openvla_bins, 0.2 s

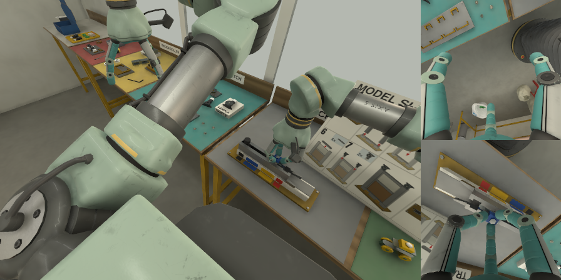R 215 54 538, 0 67 74, -72 -51 46, 17, tips 0 -14 145, 16 9 146, -15 9 147. L -184 -181 473, 0 68 73, 80 44 -41, 142, tips 0 82 147, 71 -41 147, -71 -41 147. Base. Camera 1325, 0 -68 -73

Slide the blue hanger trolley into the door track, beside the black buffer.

111 116 139 128 128 128 4 128 128 128 128 128 128 128 128 128 128 128 128 128 128 128 255 128 128 128 128 128 128 128 128 128 128 128 128
